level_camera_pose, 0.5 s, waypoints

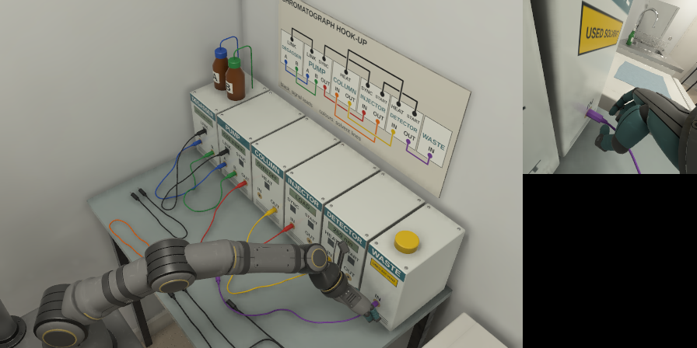R 230 1102 706, 34 90 28, 62 1 -79, 12, tips 14 22 90, 14 57 92, 6 37 62. Base. Camera 1163, -1 68 73, 100 1 0
R558775427534590528562501421012t500500500i500500500m500500500 B500500500

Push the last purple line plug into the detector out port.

R528772430503592539593512465013i500500499
